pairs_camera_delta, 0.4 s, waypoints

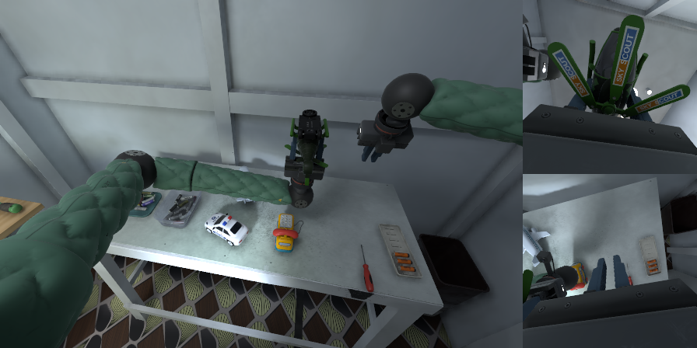R 309 -49 604, 8 51 86, 98 10 -15, 14. L 124 -92 558, -1 -77 -64, -99 -9 13, 57. Base. Head 9 39. Camera 682, 0 -77 -64

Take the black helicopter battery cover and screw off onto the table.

R: position x=-74 y=-113 z=-50 rotation rx=-10.9 ry=+0.0 rz=+0.6 | L: position x=+0 y=+0 z=-1 grip=-10
